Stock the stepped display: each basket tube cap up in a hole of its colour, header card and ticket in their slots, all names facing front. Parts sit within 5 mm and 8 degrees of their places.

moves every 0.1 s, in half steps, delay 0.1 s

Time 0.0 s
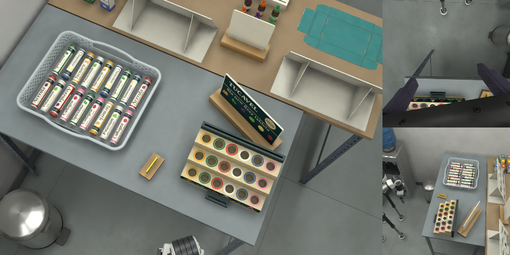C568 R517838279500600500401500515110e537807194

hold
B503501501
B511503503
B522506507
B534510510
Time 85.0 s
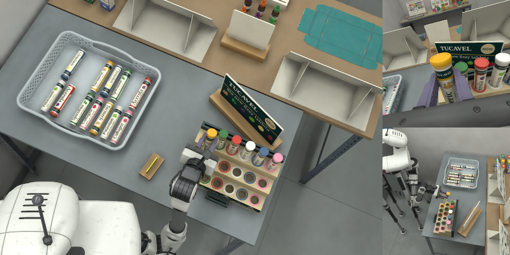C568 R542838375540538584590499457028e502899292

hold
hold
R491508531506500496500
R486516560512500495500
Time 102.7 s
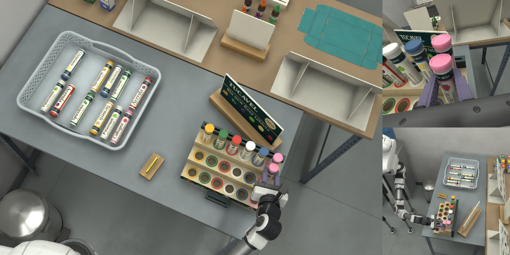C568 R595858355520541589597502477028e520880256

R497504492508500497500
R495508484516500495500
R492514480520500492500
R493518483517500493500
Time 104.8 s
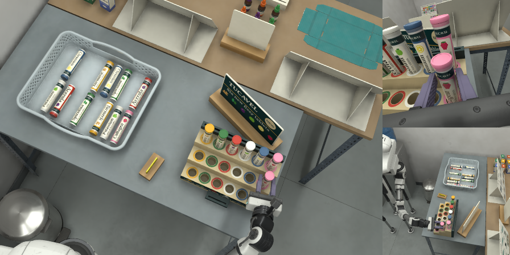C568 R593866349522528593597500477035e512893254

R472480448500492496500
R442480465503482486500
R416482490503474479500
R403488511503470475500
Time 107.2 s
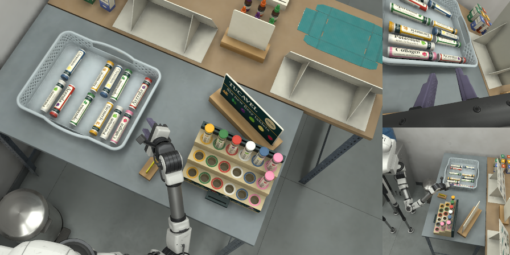C568 R485872401464555575528430565035e514893282

R415520574494476472500
R415520574495476473500
R415520574495476473500
R413522573494476471500
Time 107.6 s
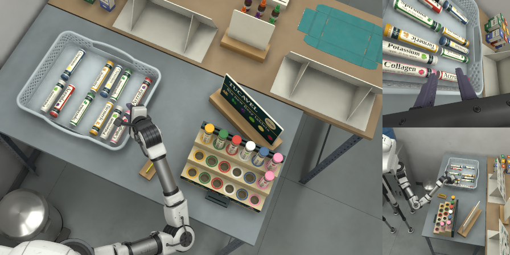C568 R467876416463565566502430571035e516883301

R415520574494476471500
R415520574494474471500
R417520573494474471500
R417522573497474470500
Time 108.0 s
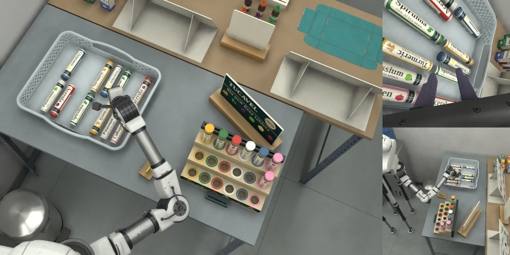C568 R449880432467576556475436572035e511870322

R418520571497476470500
R422518569498476468500e418452589
R424516565496474467500
R427518562496474467500
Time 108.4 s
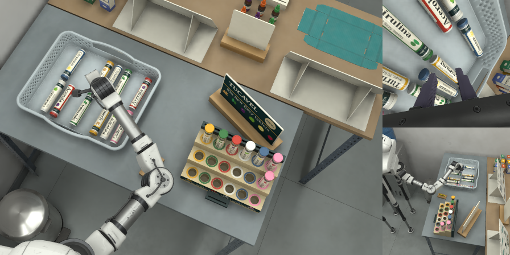C568 R433884446475584548449446567035e497859342

R430516561498476468500
R432514558499478466500
R435514555499478466500
R437512551499478466500
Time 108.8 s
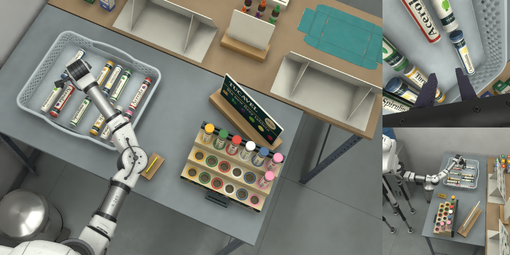C568 R418887458487590543427462558035e476849356

R446512547500480469500
R455508538502482474500
R472506524501488480500
R488502510
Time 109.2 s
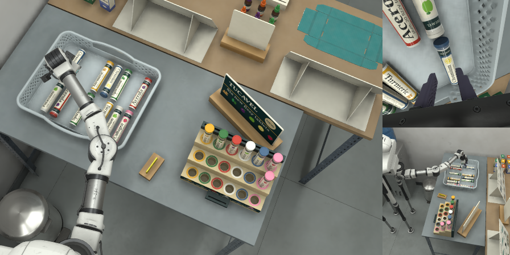C568 R407889467500591541414479546035e452843363

hold
hold
hold
hold
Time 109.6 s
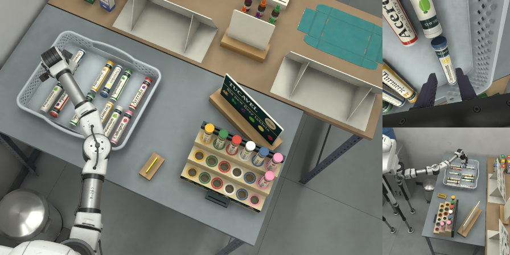C568 R407889468502591541413481546035e448842364

R496526505500494500500
R494550508500490500500
R492560507500492500500
R493552505
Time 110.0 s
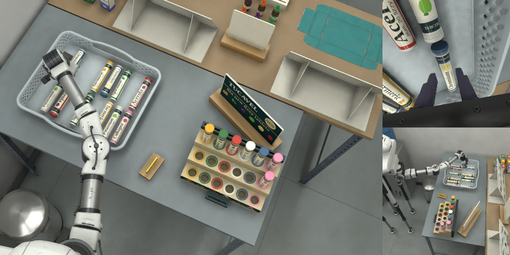C568 R406896469500591541411481542035e447845364

R492546503
R494540504
R495524502
R497510501
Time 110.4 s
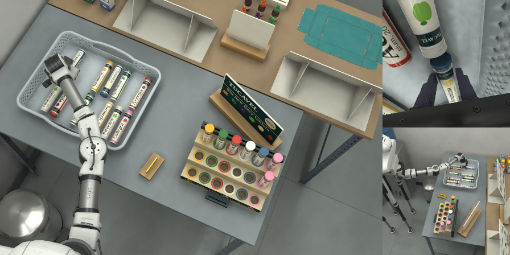C568 R405905469500591541411481542035e444849364

hold
hold
R500500500500498500465
hold
hold
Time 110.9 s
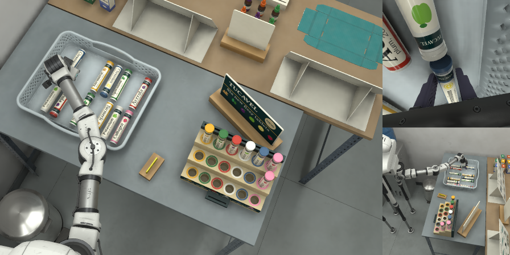C568 R404905469500591541411481541035e443850363

hold
R502496501
R502468501
R504434497502502501500
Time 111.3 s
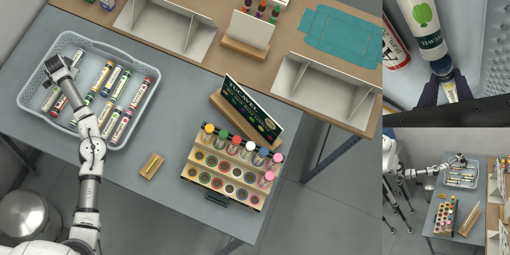C568 R405905469500591541411481541028e444850363

R508412484504508506500
R520414468504516511500e580476492
R536430449505524516500e611492483
R547444436508528520500e624506474
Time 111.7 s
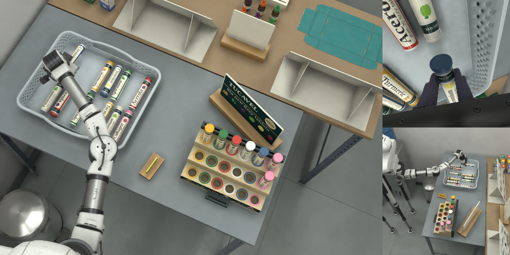C568 R407888465498590544415476547028e453844363

R555452429509532522500e624510465
R557454430510532525500e613510460
R561456430510532525500
R565458432510532525500
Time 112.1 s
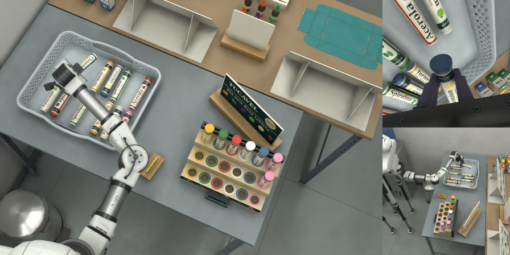C568 R418878451495586551432459561028e477845356

R568456433507532526500
R568458435507532526500
R571458437509532527500
R574460436510532525500e569530436
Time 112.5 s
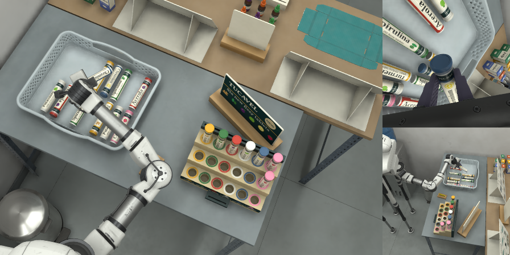C568 R431869438493581558456445571028e496848345

R577460438510532525500
R577460438509532527500
R579462439509532527500
R579464439509532527500
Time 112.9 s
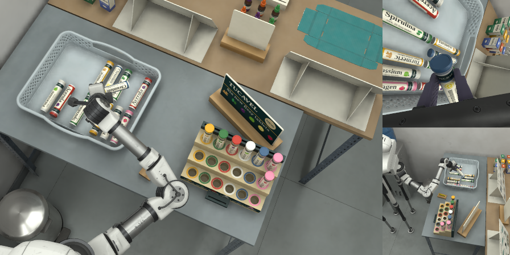C568 R447861425492575566483434573028e510854331

R580466441510532525500
R582466442510532525500e536538426
R585466441509530527500e529540427
R586468442509530527500
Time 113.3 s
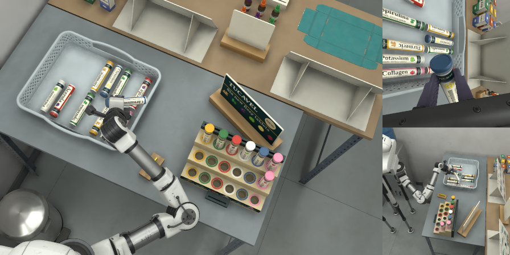C568 R463854412495568573511428569028e519860316

R588470443509532527500
R587472445508532524500
R587474445508532524500
R589474446510532525500
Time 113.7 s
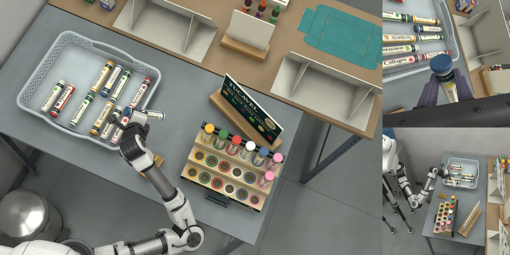C568 R481848400500563578538428558028e523867300

R589476446510532525500e501536438
R589478446507532526500
R589482446508532524500
R591484447508532524500
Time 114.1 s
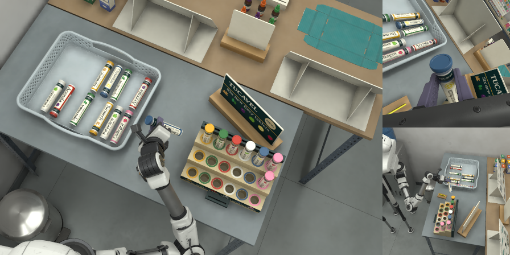C568 R499843389506558581563434542028e524874287

R593486447510532525500
R592486449510532525500
R592490449508532524500
R592492449508532524500
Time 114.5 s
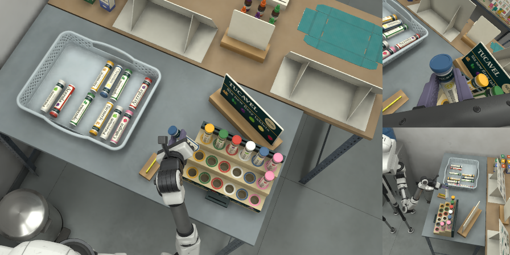C568 R517840378515554583581445522028e523879276

R594496450508532524500
R593498452511534523500
R592502454511534523500
R592504454509534522500
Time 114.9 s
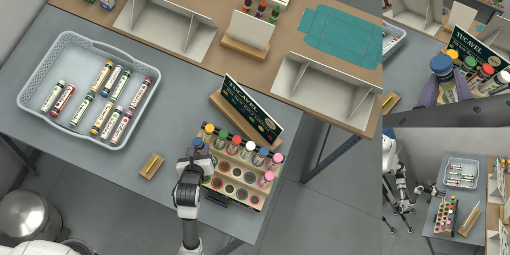C568 R536840367525552582591459498028e521883268

R592508454509532522500e488518483
R592512454509532522500
R591518456511534523500
R592524458512534521500
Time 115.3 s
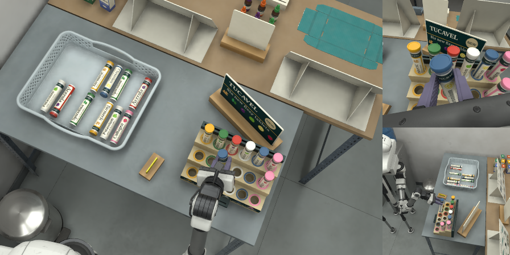C568 R555842358535552578594475475028e518887264

R592528458513534520500
R588532461513534520500
R574532467509530518500
R557530475509522513500
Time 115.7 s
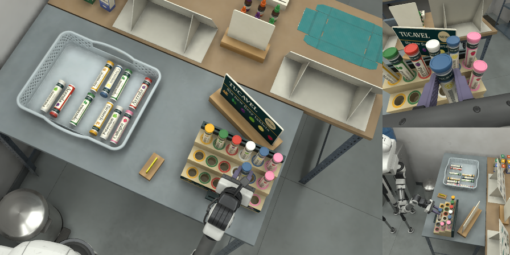C568 R573848349545551573587492452028e516891262

R534516485505512507500
hold
R500500500500502500500
R497500501
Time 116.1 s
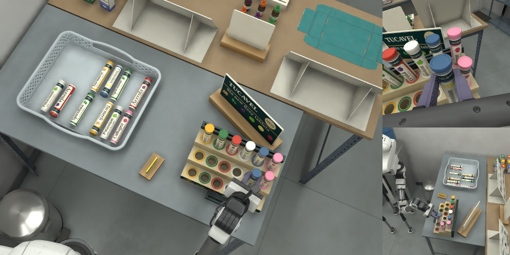C568 R579851346548551571584498445028e514893262

hold
R501502503
R510512521497504501500
R517524542497508501500
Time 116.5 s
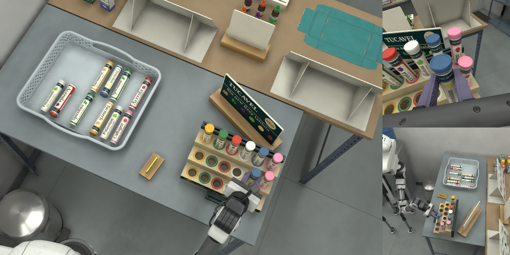C568 R579852347549551571583498445028e514893262

R519528547
R516526539
R512516526
R507510521
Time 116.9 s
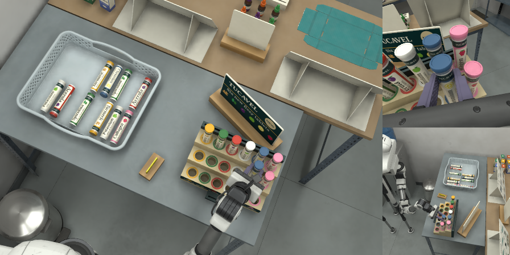C568 R583857355551552569581497442028e515893266

R505506516
R505504513
R503502508
R501502503
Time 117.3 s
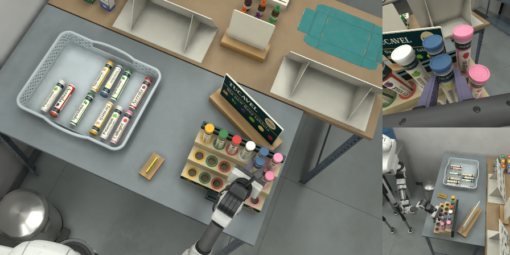C568 R584858359551552569581497442028e515893268

R497504492508500497500
R495508484514500494500
R492514480520500492500
R491518482518500491500
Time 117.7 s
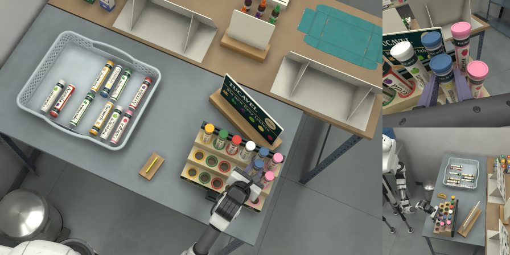C568 R583860357552546572581499442028e512896267

R495526488
R498528495
R500524500
R500518500
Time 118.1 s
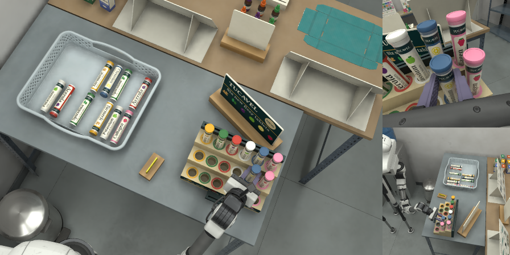C568 R582865355554540574581500441028e505904266

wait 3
R500500500500500500510
R500500500500500500507
hold
hold
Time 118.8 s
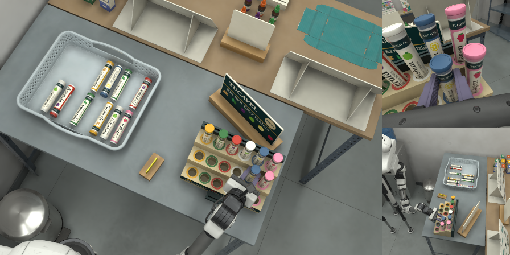C568 R582867355554540574581500442028e504906266

hold
hold
R495498496
R489492486
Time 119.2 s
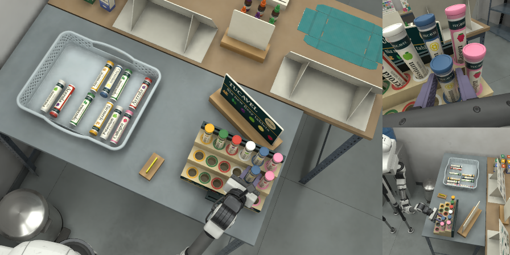C568 R582866355554540574581500442035e504906266

R481486471
R472478457
R451478465498494504500
R420480490493484510500
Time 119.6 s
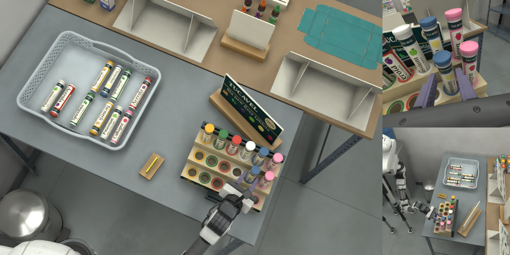C568 R577863348554540574581500442035e502907263

R398488517488476514500
R388496537487472518500
R387504549486474520500
R389506554484478519500
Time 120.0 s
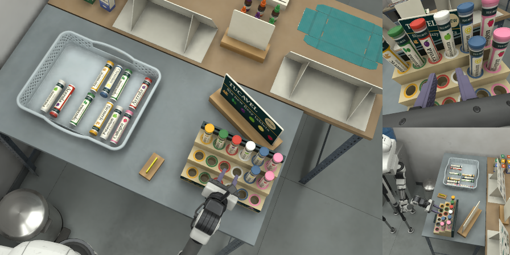C568 R557861352537550578589505455035e504905263

R390508555485480517500
R392512556485482517500
R394514557485484517500
R398516559485486517500
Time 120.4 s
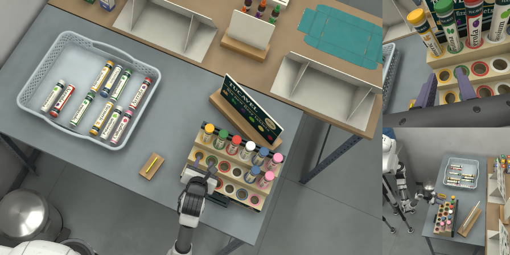C568 R535863364520562576593512466035e508902269

R399516560485488517500
R399518560485488517500e517476551
R399518560486488515500e525464539
R400518558487490514500e523464545
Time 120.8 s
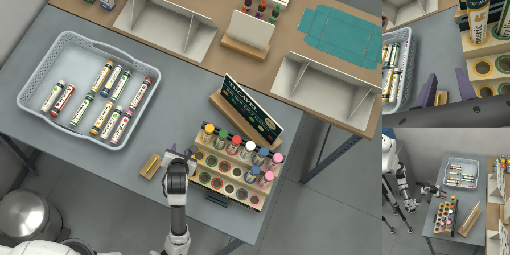C568 R515866376506571570594520472035e511898280

R402518559485492513500e522458551
R401520561484492514500e519456556
R404520560485492513500
R402520559485492513500
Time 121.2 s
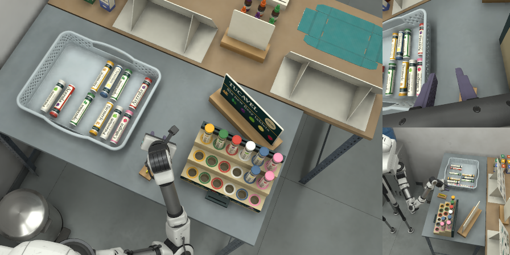C568 R495870389495578562593526475035e516889289

R402520559486494511500
R402520559486496511500
R404520560486496511500
R404520560484496510500
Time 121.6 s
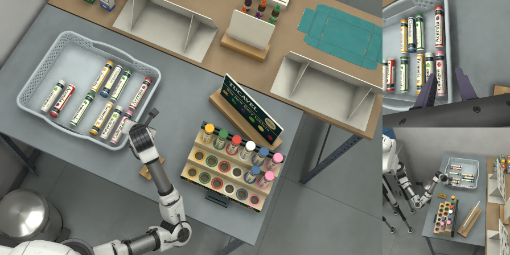C568 R475874401487583553592531476035e514884306

R404522560485496508500
R403520557485498508500
R403520557483498507500
R403520557484498505500
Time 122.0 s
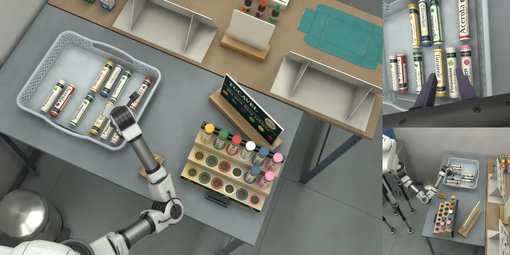C568 R455878414480588543591533474035e507879323

R406522556485500504500
R404520555483500503500e431476573
R404520555483500503500
R402520554483502503500
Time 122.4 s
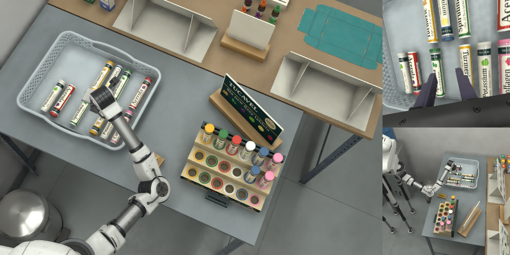C568 R435883425477592531590532470035e495873339

R405520553482504500500
R403518553483504498500
R403518553482502496500
R404518551483504494500
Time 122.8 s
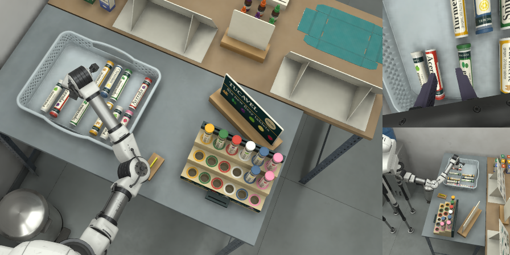C568 R416887436478596519589528464035e477865353

R411516545483504494500
R426514537487504494500
R449508526491504496500
hold
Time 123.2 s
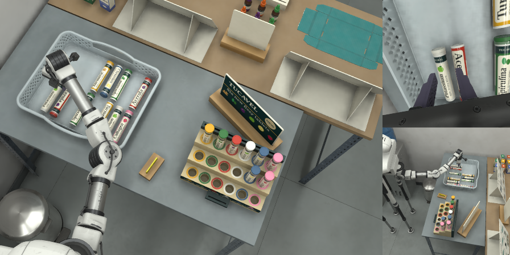C568 R399890445482598508589520459035e453854362

hold
hold
hold
R495526502
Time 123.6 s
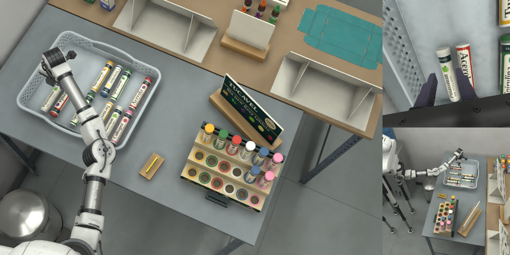C568 R397890446482598508589519458035e449852363

R492550503
R490562502
R492552503
R494546504
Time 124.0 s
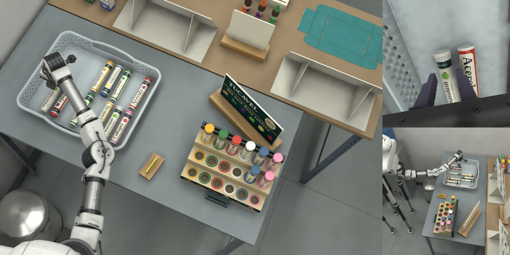C568 R396900446482598507589519459035e448855363

R494540504
R496526503
R497510501
hold
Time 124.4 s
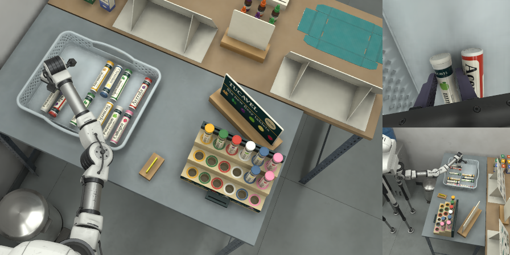C568 R395906447483598508589519458035e446858362

hold
R500502500500500500465
hold
hold
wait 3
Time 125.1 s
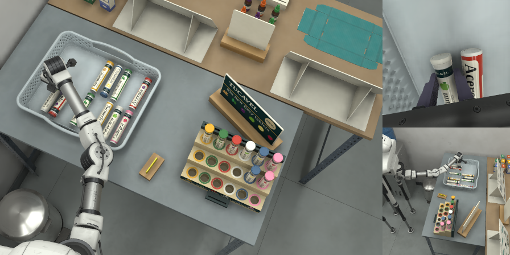C568 R395906447483598508589519458028e446858362

R500484500
R500450500
R508418497503500499500e512472503
R521404490505498498500e529476501
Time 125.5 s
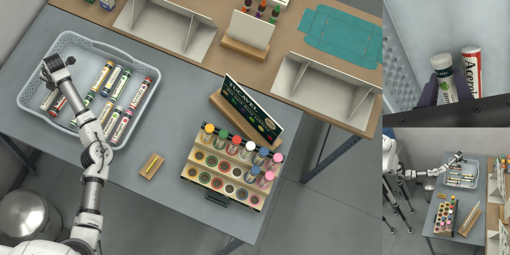C568 R395900447483598508589519459028e446857362

R543408481509496500500
R565416472513494500500
R583430463516494499500
R593442456519492498500
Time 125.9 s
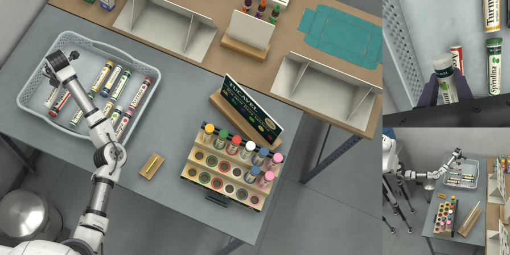C568 R405882442483597516590522463028e458854361

R598452455521492499500
R601460454521490499500
R603466453522490500500e599534444
R603468453523490498500
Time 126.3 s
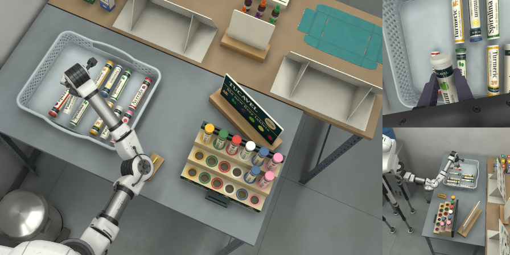C568 R424872433483594530593525472028e480858353

R603468450525490499500
R601468449526490502500
R601468449526492502500
R600468447526492502500
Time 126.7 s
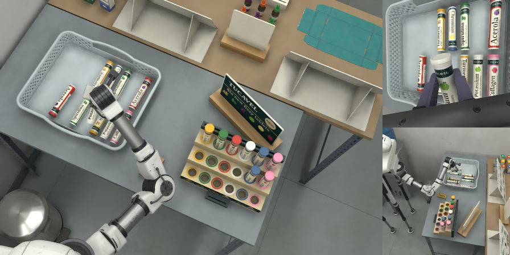C568 R445865423481587545594529483028e499865339

R598466446528492502500e557548412
R596464445530494503500
R595462442530498503500
R593460439528500502500
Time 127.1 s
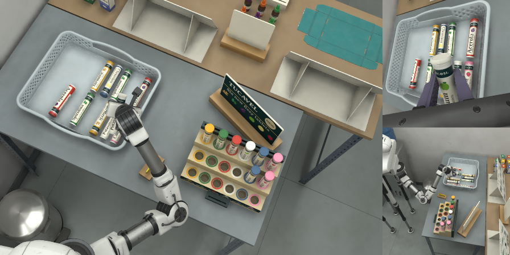C568 R465858411478576561594533494028e511874321

R590462435528504502500
R591464433527510500500
R593466432524514496500
R593468432521516494500
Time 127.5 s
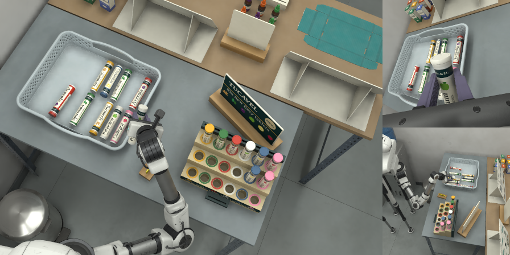C568 R483851398481562576594534496028e516883302

R596472431520518492500
R598476432519520489500
R600480433518520486500
R601482431518520486500
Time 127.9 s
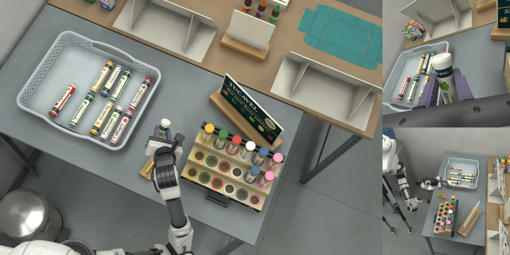C568 R503845383495552586595529488028e516890286

R602486432517520484500
R602488432517520484500
R604492433516520481500
R604494433516520481500
